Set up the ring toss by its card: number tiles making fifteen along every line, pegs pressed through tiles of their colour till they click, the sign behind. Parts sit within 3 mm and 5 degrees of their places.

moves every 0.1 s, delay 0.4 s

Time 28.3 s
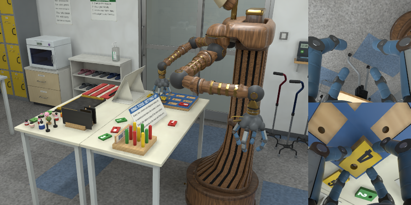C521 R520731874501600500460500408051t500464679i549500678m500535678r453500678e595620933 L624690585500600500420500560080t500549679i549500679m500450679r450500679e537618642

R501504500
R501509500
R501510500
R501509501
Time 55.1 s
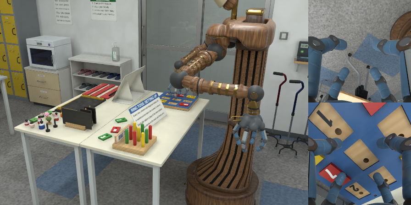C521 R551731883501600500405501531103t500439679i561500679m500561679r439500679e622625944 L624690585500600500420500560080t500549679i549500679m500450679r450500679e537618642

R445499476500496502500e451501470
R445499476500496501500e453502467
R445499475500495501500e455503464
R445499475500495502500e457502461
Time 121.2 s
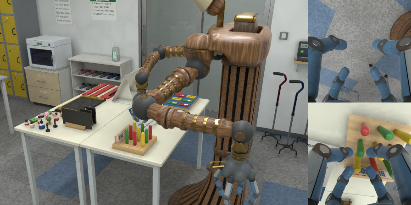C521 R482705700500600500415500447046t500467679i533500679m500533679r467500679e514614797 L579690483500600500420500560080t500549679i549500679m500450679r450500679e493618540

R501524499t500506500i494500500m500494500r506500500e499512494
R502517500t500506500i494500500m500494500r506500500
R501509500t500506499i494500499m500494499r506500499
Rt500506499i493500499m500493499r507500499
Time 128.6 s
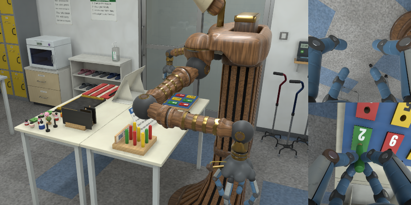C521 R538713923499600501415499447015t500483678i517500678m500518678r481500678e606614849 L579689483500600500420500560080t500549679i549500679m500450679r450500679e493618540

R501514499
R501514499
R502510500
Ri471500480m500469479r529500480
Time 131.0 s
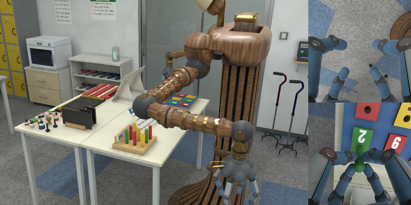C521 R538717923499600501415500447028t500476678i523500678m500524678r476500678e606615849 L579689484500600500420500560080t500549679i549500679m500450679r450500679e493618540

R485465446e518472500 Le499500501
R482475440e513477499
R481487438e508485499
R481495437e501492500
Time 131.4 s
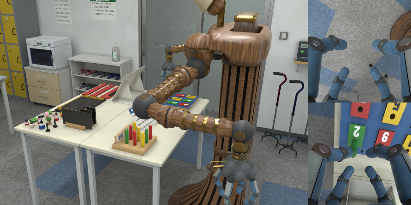C521 R535700914499600502415500447046t500467679i532500679m500532679r468500679e616602850 L579689484500600500420500560080t500549679i549500679m500450679r450500679e493618540

R481499437e498494500
R481501437e492498501
R481500437498500500500e488497501
R481500437e485497501
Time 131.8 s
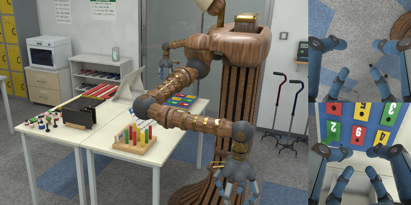C521 R527691888500600502415501447046t500467679i533500679m500533679r468500679e620594849 L579689483500600500420500560080t500549679i549500679m500450679r450500679e492618540

R482500437e483499501
R482499437e480500501
R482500438e476502501
R482500438e471502500
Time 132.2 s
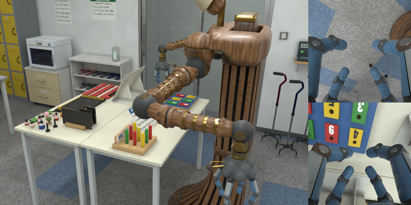C521 R518691861500600501415501448046t500467679i533500679m500533679r468500679e617591850 L579690483500600500420500560080t500549679i549500679m500450679r450500679e492618540

R482500438e467501499
R482500438e464503498
R482499439e460503496
R482500438e457505494
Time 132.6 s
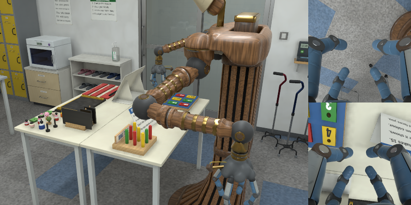C521 R510691837500600501415501448046t500467679i533500679m500533679r468500679e610591850 L579689483500600500420500560080t500549679i549500679m500450679r450500679e492618540

R483500438e455505492
R483499439e451506488
R483500440e451507486
R483500439e449509482
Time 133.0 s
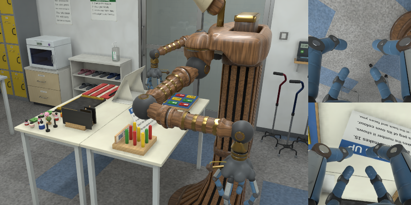C521 R502691809500600501415501448046t500467679i533500679m500533679r468500679e593591849 L579689483500600500420500560080t500549679i549500679m500450679r450500679e493618540

R482499439e447507478
R483500439e446509476
R483500439e448510471
R483500439e449509467
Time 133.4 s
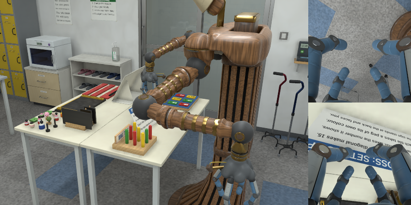C521 R492691779500600501415501448046t500467679i533500679m500533679r468500679e566594842 L579690483500600500420500560080t500549679i549500679m500450679r450500679e493618540

R482500439e450508463
R483503439e453509461
R483510440e455513457
R483517441e458517454
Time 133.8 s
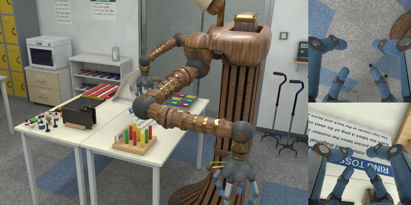C521 R483691751500600501415501448046t500467679i533500679m500533679r468500679e543598829 L579690483500600500420501560080t500549679i549500679m500450679r450500679e493618540

R485524445e464520455
R487525454e471520458
R492519468
R496511482
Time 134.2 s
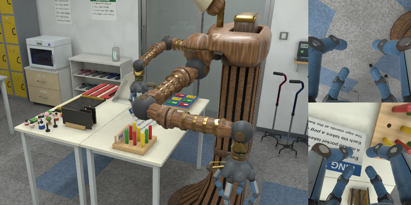C521 R475695724501600501415501448046t500467679i533500679m500533679r468500679e522603810 L579690483500600500420501560080t500549679i549500679m500450679r450500679e493618540

R499505493
R500501499
hold
hold
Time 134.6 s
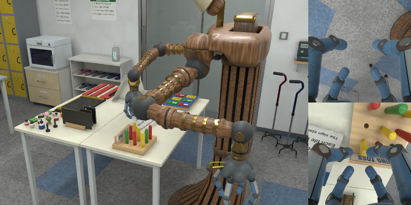C521 R469704706501600501415501448046t500467679i533500679m500533679r468500679e513610797 L579690483500600500420500560080t500549679i549500679m500450679r450500679e493618540

R501512501t500502500i498500500m500497500r502500500
R502524501t500505500i495500500m500494500r505500500
R502528501e500515496
R501524500t500505500i495500500m500494500r505500500e499511495
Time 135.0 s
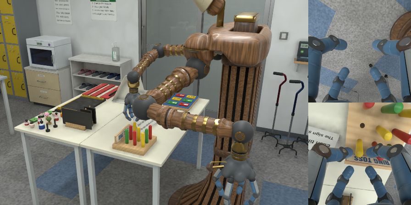C521 R469705705500600500415500448046t500467679i533500679m500533679r468500679e513610796 L579689483500600500420500560080t500549679i549500679m500450679r450500679e493618540

R501517500t500505500i495500500m500494500r505500500
R501508501t500505500i495500500m500494500r505500500
R502502501t500505500i495500500m500494499r505500500
Rt500505500i495500500m500494499r505500500
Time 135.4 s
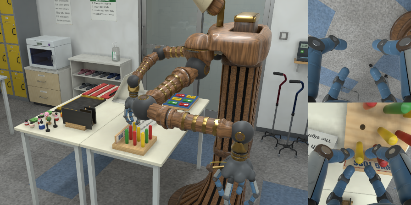C521 R469715705500600500415500447036t500472679i528500679m500527679r472500679e513616795 L579690483500600500420500560080t500549679i549500679m500450679r450500679e493618540

Rt500505500i495500500m500494500r505500500
Rt500505500i494500500m500495500r506500500
Rt500499500i494500500m500500499r506500500
Rt500505498i494500497m500492496r506500497
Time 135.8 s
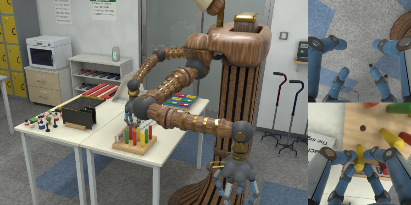C521 R469719705500600500415500447022t500478679i523500679m500520679r477500679e513618795 L579690483500600500420500560080t500549679i549500679m500450679r450500679e493618540

Rt500514492i483500489m500480489r518500489
Rt500521488i472500481m500470482r528500481
Rt500523486i469500479m500468479r531500478
hold
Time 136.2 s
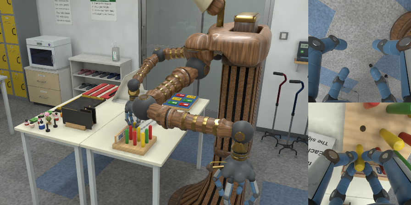C521 R469718705500600500415500447020t500480680i519500680m500519680r481500681e513618795 L579690483500600500420500560080t500549679i549500679m500450679r450500679e493618540

R501492500
R501483501
R502473502
R504467505e500479506
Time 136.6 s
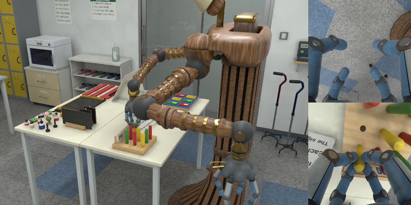C521 R469719705500600500415500447015t500482679i517500679m500517679r482500679e513618795 L579690483500600500420500560080t500549679i549500679m500450679r450500679e493618540

R509474514
R514484525
R522493537
R528498547e529493538
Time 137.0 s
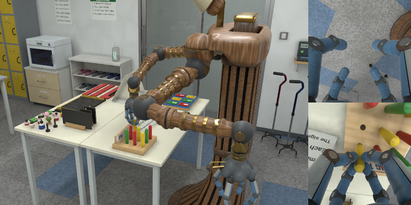C521 R469710705500600500415500447015t500482679i517500679m500517679r482500679e513612797 L579690483500600500420500560080t500549679i549500679m500450679r450500679e493618540

R531500552e536490543
R532499553e540491542
R532499553e544492541
R531500554e546493537
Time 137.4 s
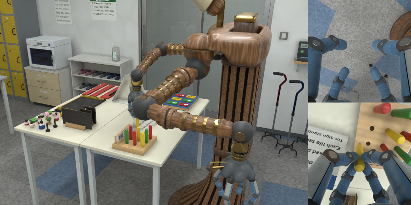C521 R477704718500600500415500447015t500482679i517500679m500517679r482500679e524608811 L579690483500600500420500560080t500549679i549500679m500450679r450500679e493618540

R532500554e549490535
R532499554e552489532
R532500554e553488528
R532500553e555487525
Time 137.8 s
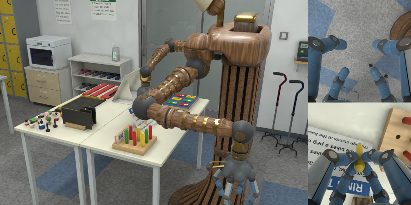C521 R490704741499600500415499447015t500482679i517500679m500517679r483500679e544604830 L579690483500600500420500560080t500549679i549500679m500450679r450500679e493618540

R532500553i470499479e555486520
R531499554e557485517
R531499553e557485513
R532500554e557486509
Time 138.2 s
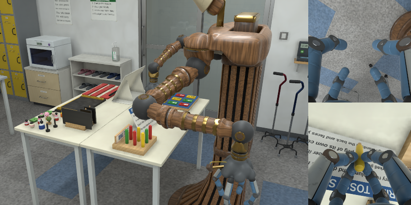C521 R504704765499600500415499447015t500482679i517500679m500517679r483500679e569599843 L579690483500600500420500560080t500549679i549500679m500450679r450500679e493618540

R532500554e555485505
R532499554e555485502
R532499554e553485499
R531500553e547487496
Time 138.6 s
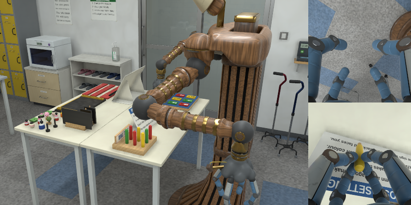C521 R518704788500600500415500447015t500482679i517500678m500517679r482500679e596592849 L579690483500600500420500560080t500549679i549500679m500450679r450500679e493618540

R531500553e544488494
R532500554e541489492
R532499554e539490491
R532499553e535493491
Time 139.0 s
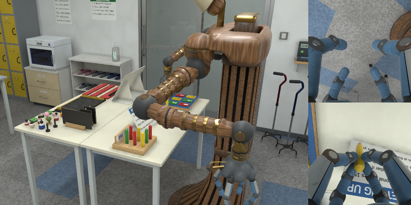C521 R530704809500600500415500447015t500482679i517500678m500517679r482500679e615587849 L579690483500600500420500560080t500549679i549500679m500450679r450500679e493618540

R532500553e531495491
R532500553i470498479m500470480e528496491
R531500553e523500492
R531499554e520502493
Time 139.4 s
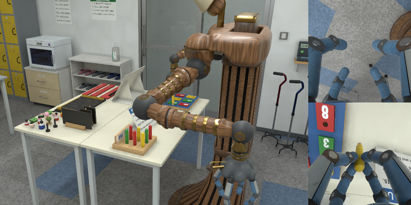C521 R546704835500600500415500447015t500482679i517500678m500517679r482500679e638582845 L579690483500600500420500560080t500549679i549500679m500450679r450500679e492618540

R531500553e517504494
R531499553e514506495
R532499553e511506496
R532500552e509507497
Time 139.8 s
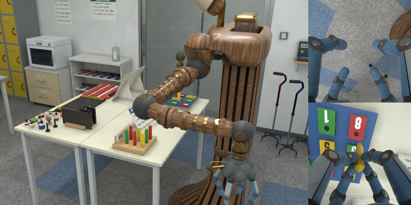C521 R560704859500600499415500447015t500482679i517500678m500517679r482500679e649582841 L579689483500600500420500560080t500549679i549500679m500450679r450500679e492618540

R530501549e505510499
R526503545e501512501
R521504534e500510501
R514504523e499507501
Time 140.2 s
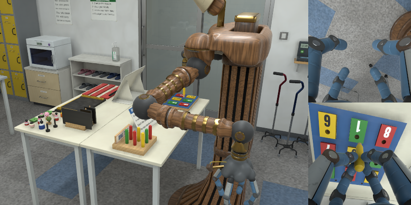C521 R573704883500600499415500447015t500482679i517500678m500517679r482500679e654585839 L579689483500600500420500560080t500549679i549500679m500450679r450500679e492618540

R507504511
R502501503
hold
hold
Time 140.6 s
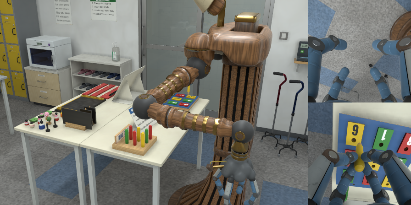C521 R584706900500600499415499447015t500482679i517500678m500517679r482500679e655590840 L579689484500600500420500560080t500549679i549500679m500450679r450500679e492618540

hold
hold
R501505500
R502510500
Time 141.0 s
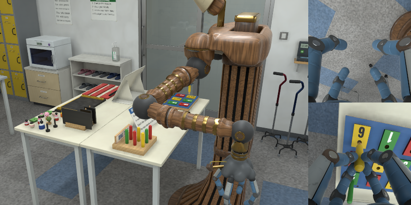C521 R585707902500600500415500447015t500482679i517500678m500517679r482500679e655590840 L579689484500600500420500560080t500549679i549500679m500450679r450500679e492618540

R502511499501500501500
R501509499
R501507499
R500506500500500500500
